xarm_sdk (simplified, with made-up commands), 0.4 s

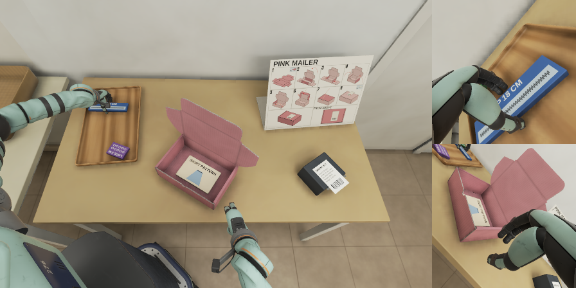R 435 -135 163, 13 16 -98, 63 75 20, 30, tips 12 18 105, 18 61 105, 4 61 105. L 476 610 19, 0 0 -100, -74 -67 0, 54, tips 12 -6 105, 18 -73 106, 4 -72 105. Base. Camera 273 -190 897, 39 31 -87, 67 -74 4
right.set_servo_cartesian([435.4, -134.9, 163.0, 168.3, 0.0, 140.1])
right.set_gripper_position(319)
right.move_thumb(12.2, 17.8, 104.7)
right.move_index(17.9, 60.7, 105.0)
right.move_middle(3.8, 60.5, 105.1)
left.set_servo_cartesian([476.5, 610.3, 18.7, 179.9, 0.0, -47.9])
left.set_gripper_position(570)
left.move_thumb(12.4, -5.8, 104.7)
left.move_index(17.6, -73.0, 105.6)
left.move_middle(3.5, -71.9, 105.3)
base.move(0.0, 0.0, 0.0)

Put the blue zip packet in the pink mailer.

right.set_servo_cartesian([435.3, -135.0, 163.0, 168.2, 0.0, 140.1])
right.move_thumb(12.3, 17.7, 104.7)
right.move_middle(3.9, 60.6, 105.0)
left.set_servo_cartesian([476.5, 610.2, 18.9, 179.9, 0.0, -47.9])
left.set_gripper_position(447)
left.move_thumb(12.5, -11.4, 104.7)
left.move_index(17.6, -66.8, 105.6)
left.move_middle(3.6, -64.1, 105.4)
